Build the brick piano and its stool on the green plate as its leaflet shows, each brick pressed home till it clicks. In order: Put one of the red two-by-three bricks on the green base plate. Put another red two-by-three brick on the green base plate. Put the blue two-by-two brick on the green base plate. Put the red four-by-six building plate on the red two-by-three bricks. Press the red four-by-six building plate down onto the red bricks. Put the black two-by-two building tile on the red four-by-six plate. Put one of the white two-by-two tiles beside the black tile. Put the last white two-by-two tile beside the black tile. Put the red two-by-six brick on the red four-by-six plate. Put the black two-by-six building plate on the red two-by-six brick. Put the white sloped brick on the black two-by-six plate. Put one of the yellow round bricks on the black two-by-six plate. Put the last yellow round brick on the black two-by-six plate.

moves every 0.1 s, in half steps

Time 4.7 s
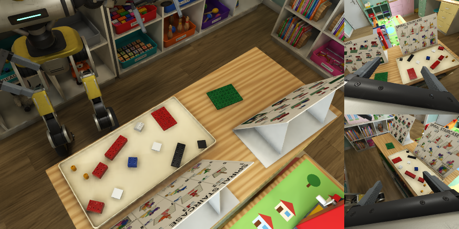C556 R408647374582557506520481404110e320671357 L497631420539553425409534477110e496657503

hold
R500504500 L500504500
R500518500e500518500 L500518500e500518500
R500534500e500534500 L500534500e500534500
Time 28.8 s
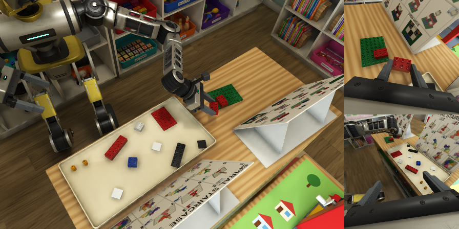C556 R408666374582557506520481404110e320691357 L549706398574567501502500400046e502679468

L570506572500464500500
L567506571500464500500e504488509
L566508569500462500500e503484503
L561512562499464498500e502490495
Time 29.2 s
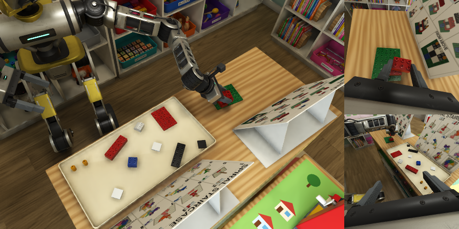C556 R408666374582557506520481404110e320691357 L564708413570567522530500405046e503676470

L550518552500468500500e500496489
L535520539502474499500e500496485
L518524520502486499500e499500492
L505524506e499504498
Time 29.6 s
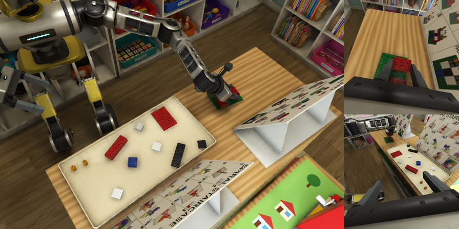C556 R408667374582557506520481404110e320691357 L571713420566567533544501410046e503675467

L500520500e499504498
L499510498
L499504498
hold
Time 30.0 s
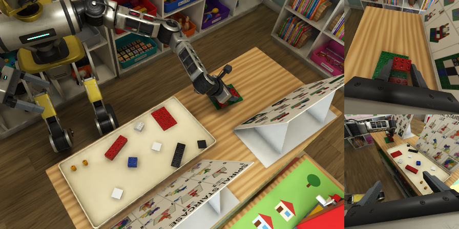C556 R408667374582557506520481404110e320691357 L571715420566567533544501410046e503676467

L500500500
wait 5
L514508507497500499500
L525514511
L517516508
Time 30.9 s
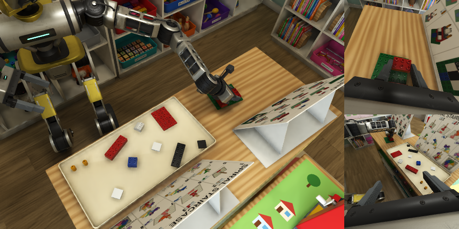C556 R408667374582557506520481404110e320691357 L574717422566567533544500410046e503676467

L505512502500500500500
L500510500
L500508500
L498506501
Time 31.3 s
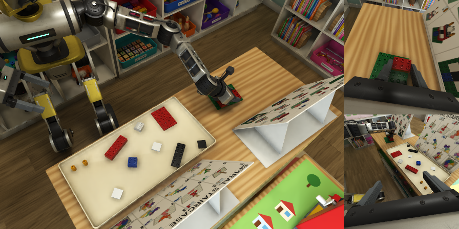C556 R408667374582557506520481404110e320691357 L574719422566567533544500410046e502677467

L498504501
hold
L501502497
hold
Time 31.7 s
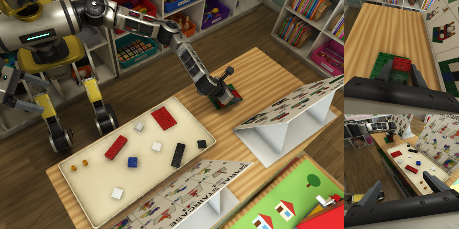C556 R408667374582557506520481404110e320691357 L574719422567567533544500410046e502677467

L502504499
L502508499
L500514500499500503500
L500520500
L500524500
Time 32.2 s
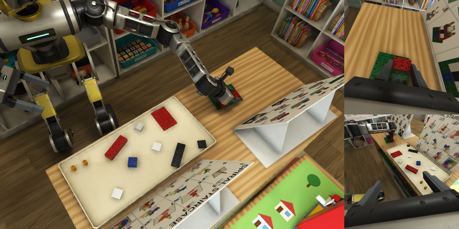C556 R408666374582557506520481404110e320691357 L574719422567567533545499410046e502677466

L500522500498500505500
L500518500
L500510500499500503500
L500504500
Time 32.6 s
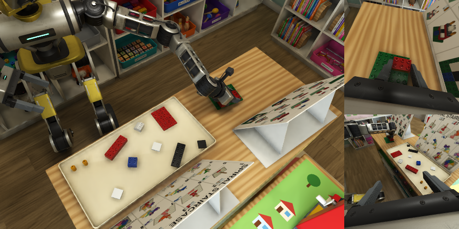C556 R408667374582557506520481404110e320691357 L574720422567567533545500410046e502678466

L500502500
hold
hold
L500502500500500500510
hold
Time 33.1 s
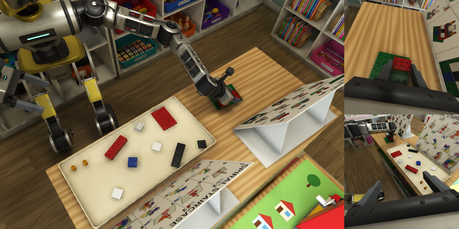C556 R408667374582557506520481404110e320691357 L574720422567567533544500410054e502677467

hold
hold
hold
hold
L500492500
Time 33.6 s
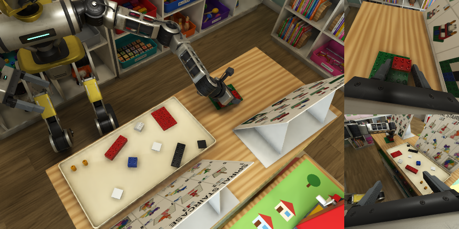C556 R408666374582557506520481404110e320691357 L574720422566567533544500410056e502678467

L500482500
L500474500
L497470499500502500489
L489468490500510500500
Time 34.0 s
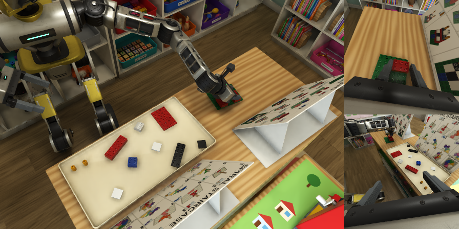C556 R408667374582557506520481404110e320691357 L573714421567567532543500410045e503676467

L477470478500522500500
L461474467500530500500
L449480455501534502500
L442484449501536502500
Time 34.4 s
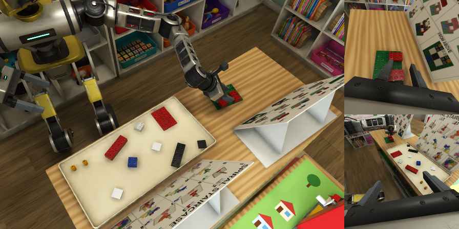C556 R408667374582557506520481404110e320691357 L564708413572568515521500402045e503674473

L439488448500536500500
L439490448500536500500
L439492448499536503500
L437494447499536503500
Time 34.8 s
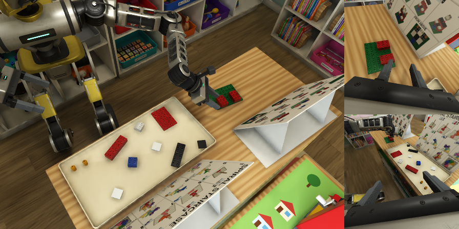C556 R408667374582557506520481404110e320691357 L550706401573568494493500400045e503673476

L437494447500536500500
L437494447500536500500
L435496448500538500500
L435496448501538502500
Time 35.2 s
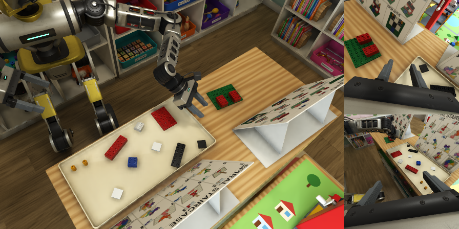C556 R408667374582557506520481404110e320691357 L536705390569568474465500406045e503674476

L435498448501536502500
L435498448500536500500e501498487
L433498449500536500500
L433496449498536501500
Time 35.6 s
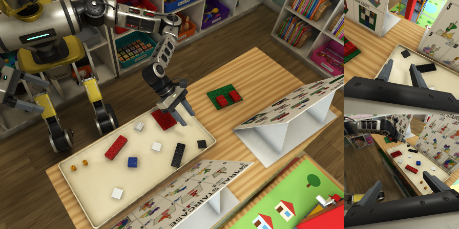C556 R408667374582557506520481404110e320691357 L521704378559568457441500420045e503674473

L433500449501536502500
L433500449501536502500
L431500450500538500500
L432500452500538500500
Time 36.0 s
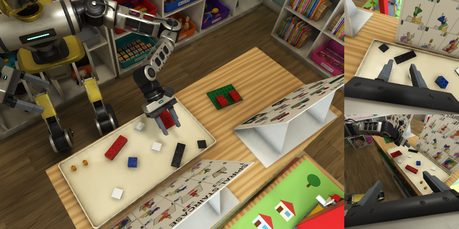C556 R408667374582557506520481404110e320691357 L508704368546569444423500437045e503676468

L431502450500536500500
L431504450500536500500
L432504452501536502500e495502469
L433504454500536500500
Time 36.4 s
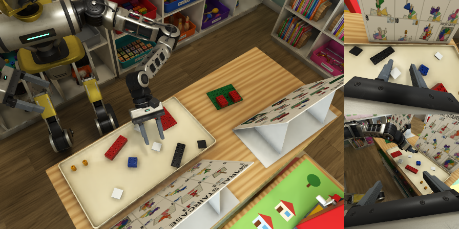C556 R408666374582557506520481404110e320691357 L491705356526569433407500464045e502677461

L431506454500536500500
L434510455500536500500
L437512458500536500500
L450516468501532502500
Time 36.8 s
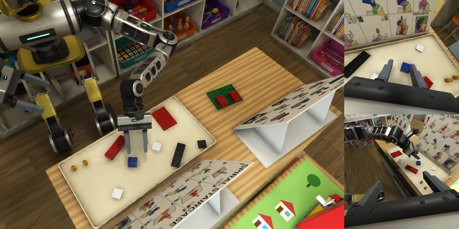C556 R408667374582557506520481404110e320691357 L477707346507569428400500491045e499679453

L463520477501526502500
L482526489500516500500
L494528496
L500518500
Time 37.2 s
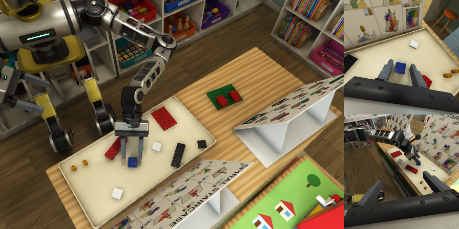C556 R408667374582557506520481404110e320691357 L473712344500569428400500500045e498681451

L500510500
hold
hold
hold
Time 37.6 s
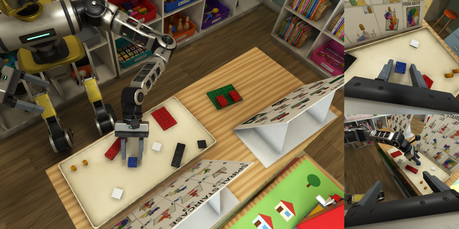C556 R408667374582557506520481404110e320691357 L473713344500569428400500500045e498682451

L498514496
L499528492
L499532494
L501524497
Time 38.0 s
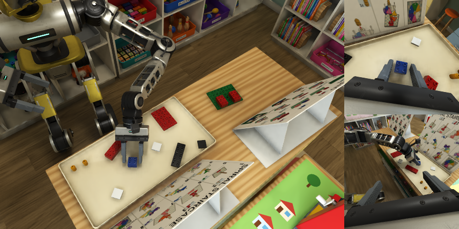C556 R408667374582557506520481404110e320691357 L473719343500569428400500500045e497684450

L500514500498500501500
hold
hold
L500498500500500500490
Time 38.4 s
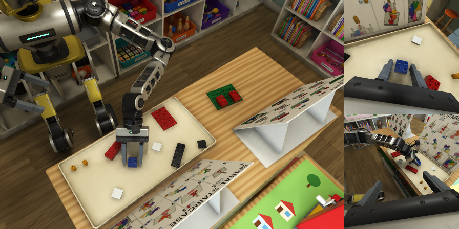C556 R408667374582557506520481404110e320691357 L473720343500569427400500500045e497685451

hold
L500500500
hold
L500500500500500500465
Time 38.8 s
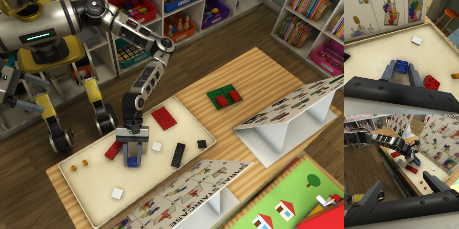C556 R408667374582557506520481404110e320691357 L473720343500569427400500500030e497685451

hold
hold
hold
L500490500
L500480500e505484498
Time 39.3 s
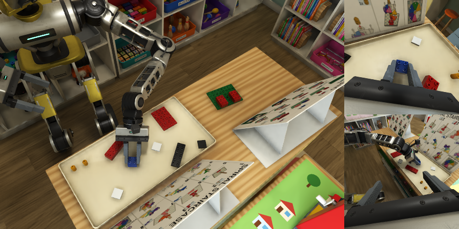C556 R408667374582557506520481404110e320691357 L473718343500569427400500500030e497685451

L500470500
L503466501500498500500
L514466511500488500500
L528472523500478500500
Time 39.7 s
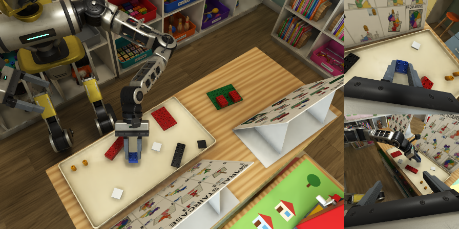C556 R408667374582557506520481404110e320691357 L475711345504569428400500494030e498681451

L540476535500470500500
L551482545500466500500
L558486551500464500500
L559490552500464500500
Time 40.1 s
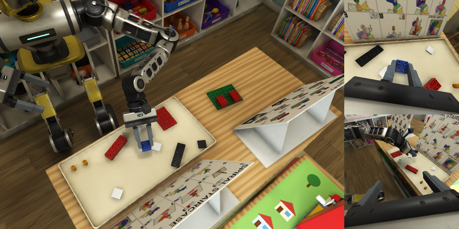C556 R408667374582557506520481404110e320691357 L487707355523569431405500468030e500679458

L559492552502464499500
L559492552502464499500
L560494554500462500500
L558496555500462500500
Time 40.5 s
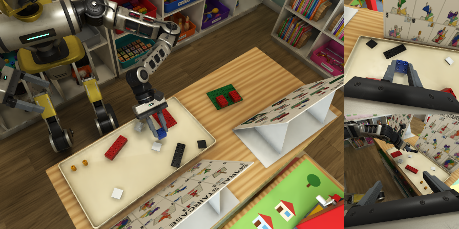C556 R408667374582557506520481404110e320691357 L500706367541569440418500443030e502678466

L558496555500464500500e506482528
L558496555500464500500
L558496555500464500500
L558500555502464499500
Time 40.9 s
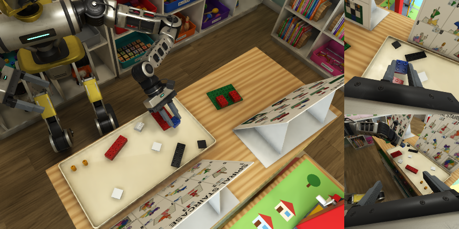C556 R408667374582557506520481404110e320691357 L512705379556569454437500423030e503675472

L559498557502464499500
L557498558500462500500
L557500558500462500500
L555500559500464500500
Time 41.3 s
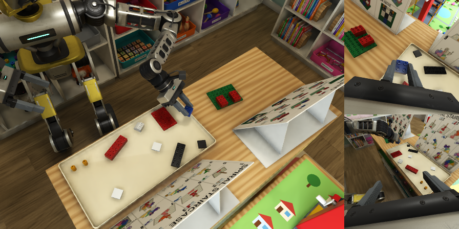C556 R408667374582557506520481404110e320691357 L525705392567569471461500408030e503673477

L555500559500464500500
L554502557500464500500
L554502557500464500500
L555502559500464500500
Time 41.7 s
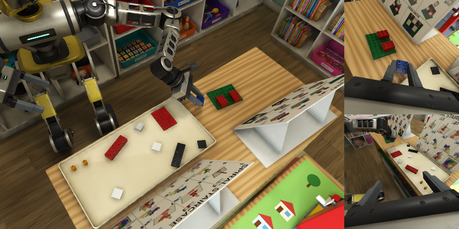C556 R408667374582557506520481404110e320691357 L537705405572569491488499401030e503672482

L553504559500464500500
L552506558502462499500
L552506558502462499500
L550506557500464500500
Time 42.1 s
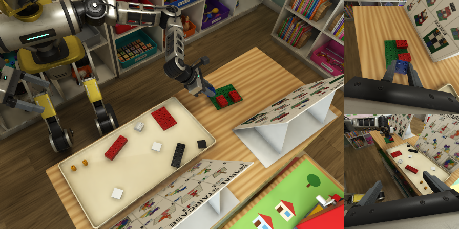C556 R408667374582557506520481404110e320691357 L549706418572569512516500401030e503671483

L547508556500464500500
L545512552500464500500
L536518541500468500500
L524522529500476500500
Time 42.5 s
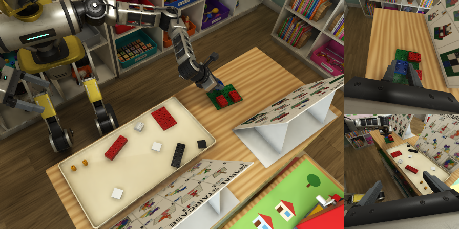C556 R408667374582557506520481404110e320691357 L558710428566569529541500409030e503672482

L511524515500486500500
L504526505
L500518500
L500510500
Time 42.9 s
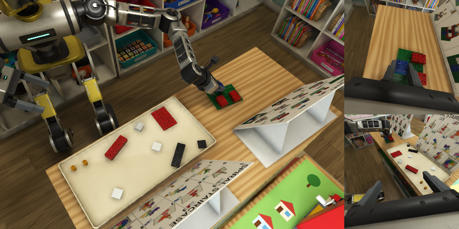C556 R408667374582557506520481404110e320691357 L559714430565569532545500411030e503674481

L500504500
hold
hold
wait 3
L514508507
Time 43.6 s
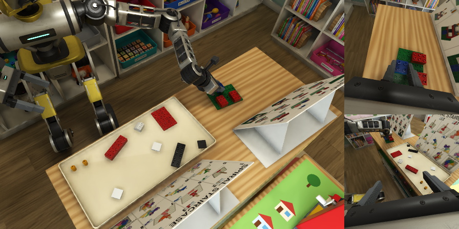C556 R408667374582557506520481404110e320691357 L559715430565569532544500410030e503674481

L524516513
L518516510
L505512502
L500510500
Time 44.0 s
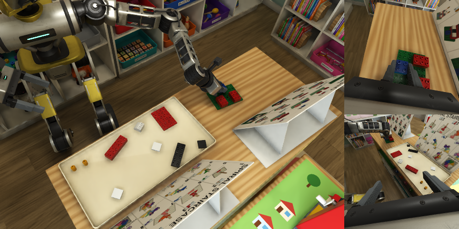C556 R408667374582557506520481404110e320691357 L562718431565569532545500410030e503674482

L500508500
L500504500
L498504501
L497504499e502492499
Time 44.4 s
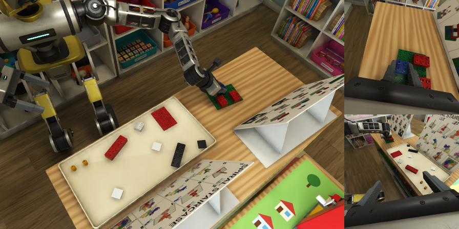C556 R408667374582557506520481404110e320691357 L562719432565569532545500410030e503674482

Le502492499
L501504497
L504504498
L503508501
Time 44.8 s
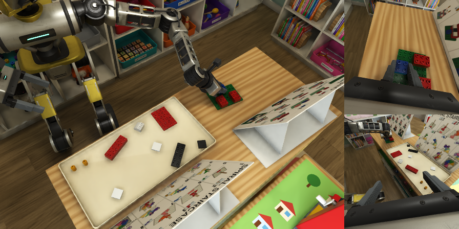C556 R408667374582557506520481404110e320691357 L562719431565569532545500411030e503673481

L500514500
L500518500
L500520500500500504500
L500516500
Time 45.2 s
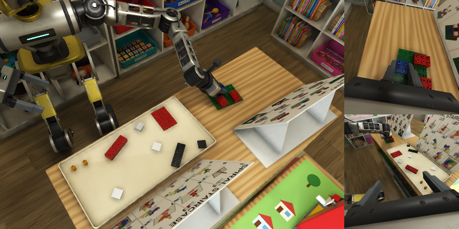C556 R408666374582557506520481404110e320691357 L562720431565569532545500411030e503674481

hold
L500510500
L500504500501500502500
hold
L500502500
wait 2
L500502500501500502511
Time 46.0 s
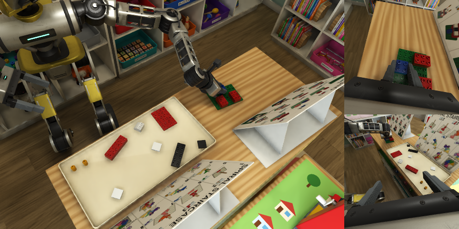C556 R408666374582557506520481404110e320691357 L562720431565569532545500411030e503674481

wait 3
L500500500
hold
hold
L500492500
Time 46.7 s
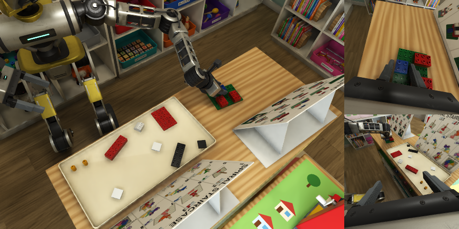C556 R408666374582557506520481404110e320691357 L562720431564569533545501411041e503674481

L500482500
L500472500
L498470501500502500537
L491468495500512500500
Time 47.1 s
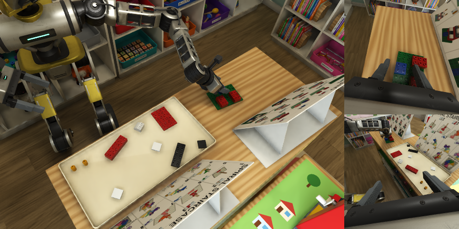C556 R408667374582557506520481404110e320691357 L562714431565569531543501410076e503672482

L483468488500522500500
L468472477500528500500
L456478470498532501500
L449482466498534501500
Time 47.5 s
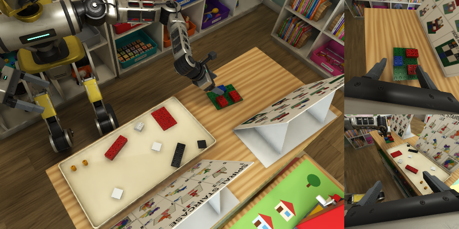C556 R408667374582557506520481404110e320691357 L554708426570569515522500402078e503669488

L447484465500536500500
L444490464500536500500
L442492465501534502500
L442494465501534502500
